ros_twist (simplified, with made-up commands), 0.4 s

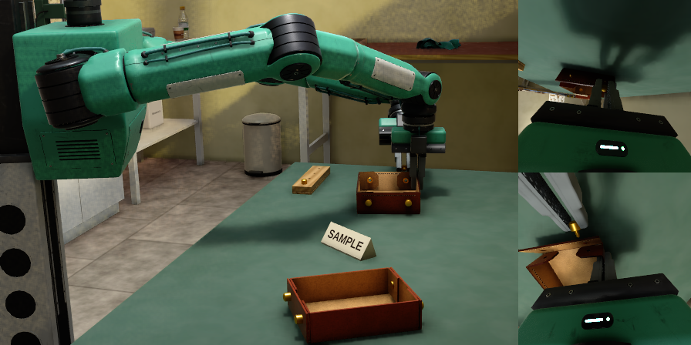R 743 -22 25, -1 0 -100, 99 -15 -1, 2. L 729 58 44, -11 -73 -67, 99 -15 0, 11. Base. Camera 419 -1655 503, -1 97 -26, 100 0 -4

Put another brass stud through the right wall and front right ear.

right_twist: {linear: {x: 0.000, y: 0.000, z: 0.000}, angular: {x: 0.00, y: 0.00, z: 0.00}}
right_gripper: {position: 0.000}
left_twist: {linear: {x: 0.002, y: -0.017, z: -0.047}, angular: {x: 0.02, y: 0.00, z: 0.02}}
left_gripper: {position: 0.000}
cmd_vel: {linear: {x: 0.000, y: 0.000}, angular: {z: 0.000}}
